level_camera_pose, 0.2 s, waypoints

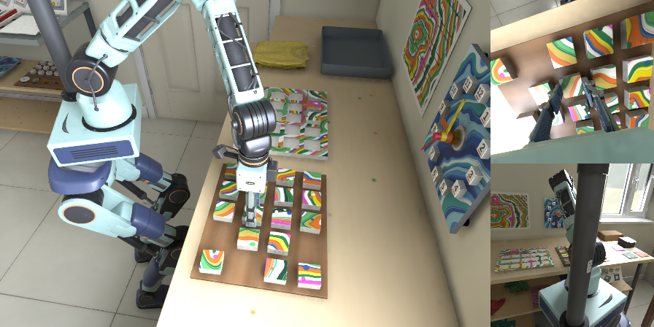R 15 674 514, 0 100 0, 16 0 99, 47. Camera 712, 0 70 71, 100 1 0
R504669378500600500516500599047

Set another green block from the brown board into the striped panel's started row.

R504669378500600500516500599039
